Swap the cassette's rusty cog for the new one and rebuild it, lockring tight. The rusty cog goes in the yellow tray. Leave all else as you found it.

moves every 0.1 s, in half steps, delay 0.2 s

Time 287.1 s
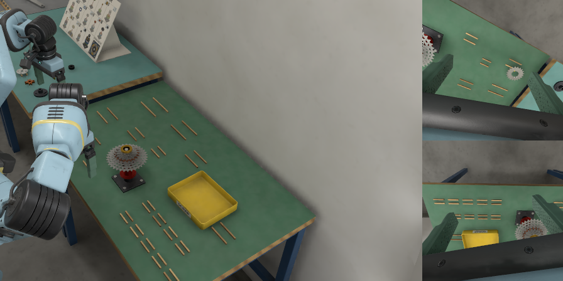C540 R425716468501600500422500563110e428672392 L384720560501600500422501563110e310685572

hold
B503499498
B511495492
B522490484
B533486476
B542482469
B549478463
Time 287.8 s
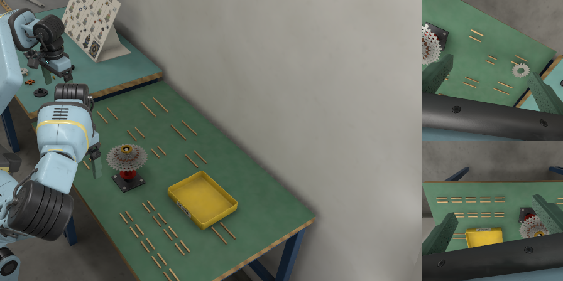C540 R431715468501600500424501565110e431672392 L393720560501600500424501565110e318685574

B554475460
B558474457
B559473456
B557474457
B554475460
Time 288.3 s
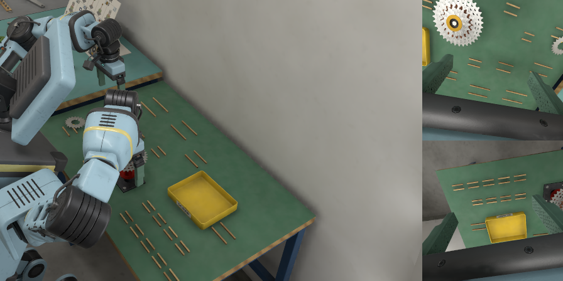C540 R461716464501600500435500576110e448672389 L437720561501600500435501576110e362685586

B549478463
B542481468
B534485475
B524489483
B513494490
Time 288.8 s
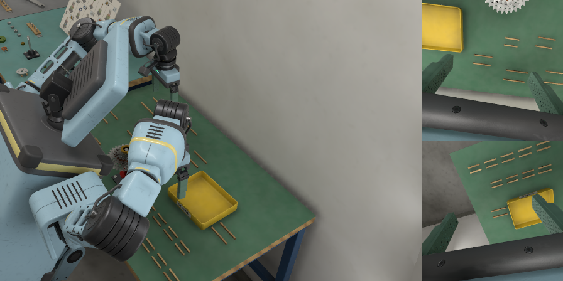C540 R489716456500600500446500584110e466672383 L479720556500600500446500584110e410685591

hold
hold
hold
hold
hold
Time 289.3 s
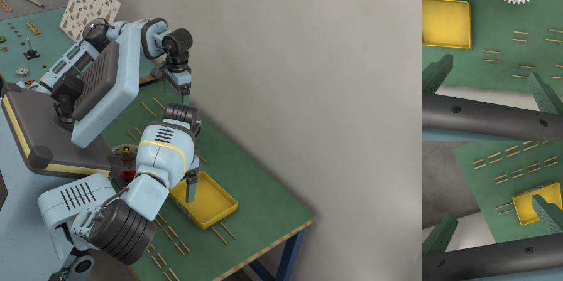C540 R493716454501600500448500585110e470672382 L485720554501600500448501585110e421685591

hold
hold
hold
R502500499
R504500495503502500500
R506500491503504500500
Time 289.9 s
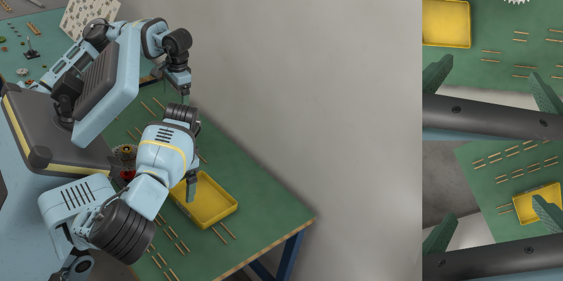C540 R493716454501600500448500585110e470672382 L486720554501600500448501585110e421685591

R506500485506504501500
R510500480508506501500e493518478
R512502476508508501500e490522473
R515504474511508502500e493530470
R516506471512508503500e496538465
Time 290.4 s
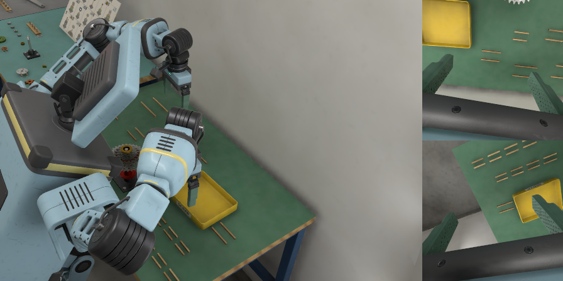C540 R495716451500600504451496587110e470676378 L486720554501600500448501586110e421685591

R517510470512510503500e498544464
R517514470515510504500e500552463
R518518471516508505500e502558463
R518522474518506507500e508564467
R519526478518504507500e511568472
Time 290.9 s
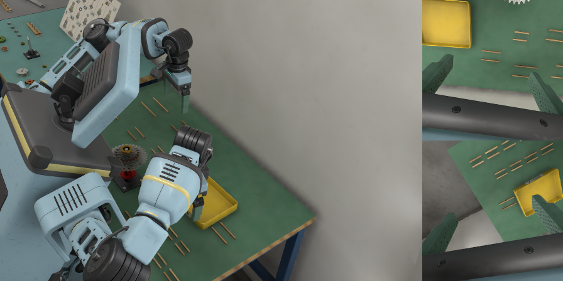C540 R499718443498599517459484590110e469687368 L486720554501600500448501586110e421685591

R518530484518502507500e515572476
R515534494517498510500e522574483
R515536504517496510500e531578492
R514538515516494508500e536574501
R512538526514490509500e542572509
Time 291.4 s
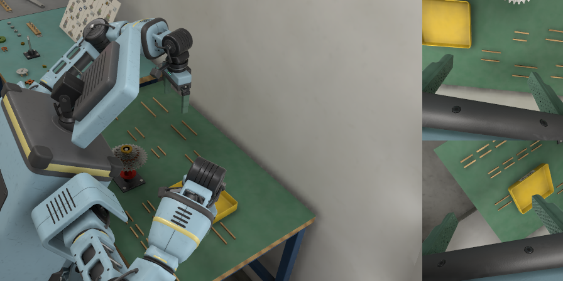C540 R504726439491594534463466586110e473706361 L486720554501600500448501586110e421685591

R508536537513486508500e553568520
R506534545510482507500e557568532
R501530554508480504500e561556542 Le499496498
R497526562507478502500e561540552
R493520568503474500500e563532558
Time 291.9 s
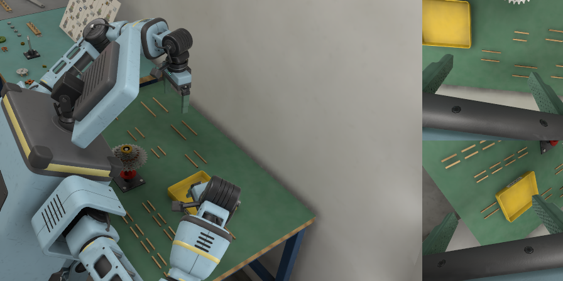C540 R507735447479587544457451576110e485726365 L486720554501600500448501586110e421685591

R490516570500474497500e563520568
R485512574498474494500e560510570
R481510572494474492500e554496569
R478506567493474490500e550486573
R475504564490474487500e544476572
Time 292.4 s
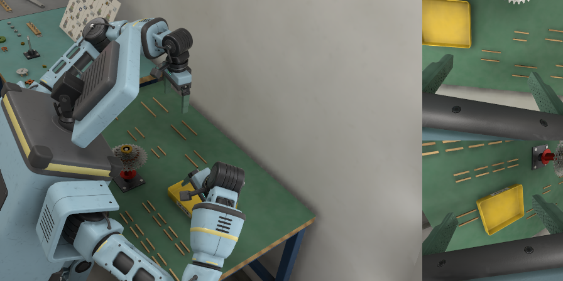C540 R504740466470587539440451563110e502734381 L486720554501600500448501586110e421685591

R474504559489476486500e538472571
R477502552488478484500e532466569
R478502547488478484500e525460566
R480502543487480482500e520458563
R482502536487484482500e515458556
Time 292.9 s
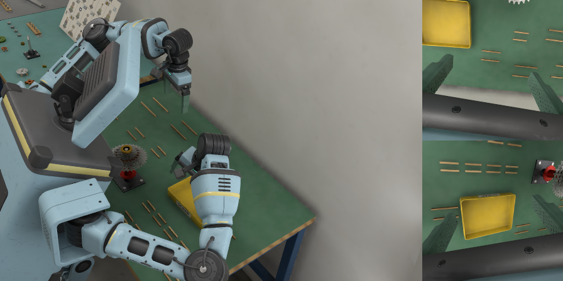C540 R498742483474594523421466550110e514727402 L486720554501600500448501586110e421685591

R484502529488486481500e507458550
R486502525490486483500e504458545
R488500521491488484500e500460537
R492500516491492484500e500468533
R494502512490494487500e499472528
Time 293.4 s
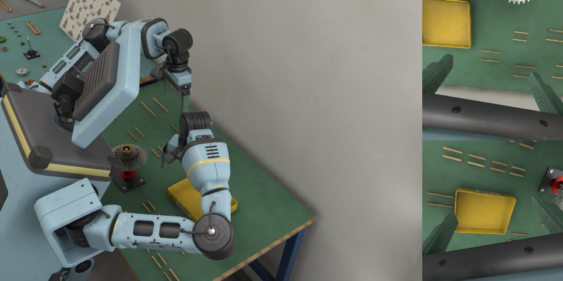C540 R493743492488599508409486540110e517716417 L486720554501600500448501586110e421685591

R496500511493494490500e498476524
R498500507495496494500e496480515
R498500504498498497500
hold
hold
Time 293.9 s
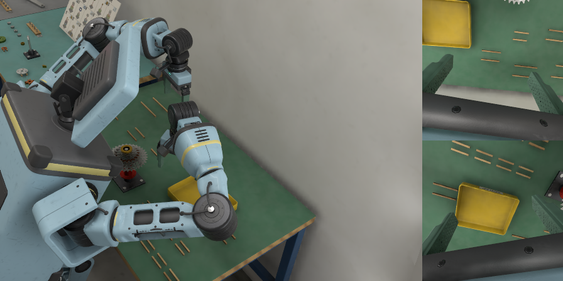C540 R491743495499600500406499534110e517708424 L486720554501600500448501585110e421685591

hold
R500502500499500498500 L484512495500514500465
L463526488500530500500
L439542478500552500500
L417556470498570501500
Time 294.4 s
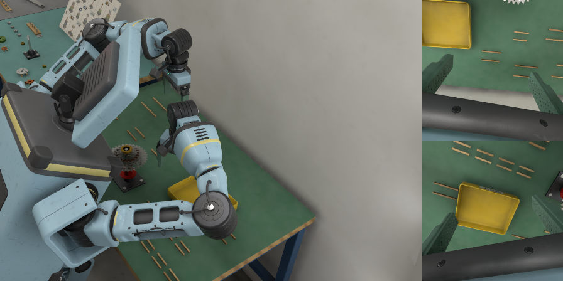C540 R491743495500600500406500534110e516708425 L484721553501600500452501588107e420685592

L402568466500582503500
L398570464500586503500e476536541
L401568464500584503500e480532533
L408566467500578503500e489536526
R500500500 L431566474500566503500e499536518
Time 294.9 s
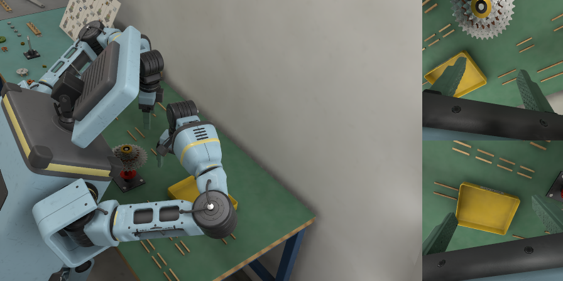C540 R491743496500600500406500534110e516707425 L462736545501600500515500599075e414694603

L455564484498550501500
L477554492498534501500
L490542497500520500500
L496524498500510500500
hold
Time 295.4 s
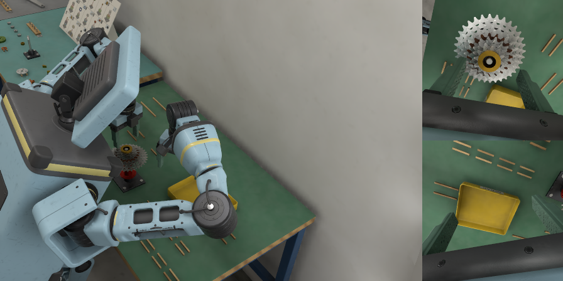C540 R491743496500600500406500534110e516708425 L446753539500600500565500576075e413703608

L500500500
hold
L500502500500500500473
L502510496
L502518493
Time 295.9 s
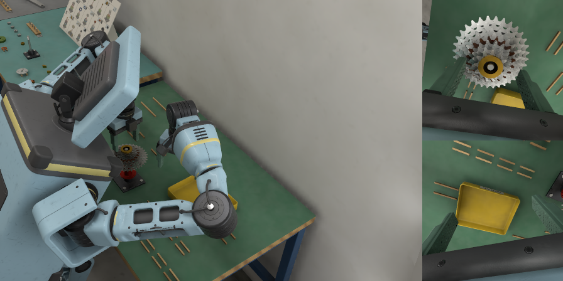C540 R491743496500600500406500534110e516708425 L446756539500600500568500573074e414705608

L501518494
L500516497
hold
hold
hold
